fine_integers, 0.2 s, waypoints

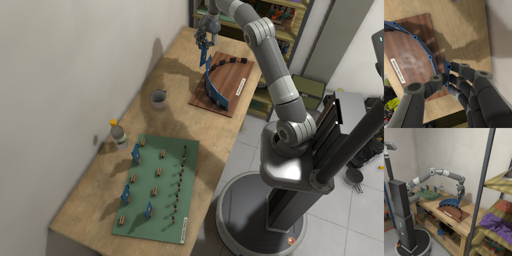R 487 -578 237, 16 4 -99, 84 -53 12, 0, tips 0 -12 175, 30 10 177, 0 8 177, -30 9 178. Base. Camera 361 697 1338, 9 -55 -83, -99 -15 0
48729,-57768,23678,26958,15071,2569,0,0,-1162,17474,3034,966,17728,0,838,17743,-3035,891,17753,0,0,0

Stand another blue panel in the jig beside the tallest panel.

47166,-62588,23657,27289,14472,2729,47,0,293,16766,3034,197,17404,0,137,17386,-3034,122,17451,9,0,4
